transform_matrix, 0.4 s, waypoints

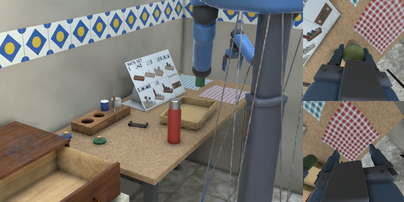R 603 -260 179, 17 -1 -99, -5 -100 0, 94. L 579 -34 183, 23 -11 -97, -43 -90 0, 59. Base. Camera -1453 1012 866, 88 -32 -36, -34 -94 0
right matrix: 0.984 -0.053 0.169 0.603 -0.052 -0.999 -0.009 -0.260 0.170 0.000 -0.986 0.179; gripper: 0.094
left matrix: 0.871 -0.432 0.234 0.579 -0.417 -0.902 -0.113 -0.034 0.260 0.001 -0.966 0.183; gripper: 0.059
base: 0.000 0.000 0.000

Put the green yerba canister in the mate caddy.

right matrix: 0.984 -0.053 0.169 0.603 -0.052 -0.999 -0.010 -0.260 0.170 0.001 -0.985 0.179
left matrix: 0.871 -0.433 0.233 0.579 -0.418 -0.902 -0.112 -0.034 0.259 0.000 -0.966 0.189; gripper: 0.049
base: 0.000 0.001 0.001
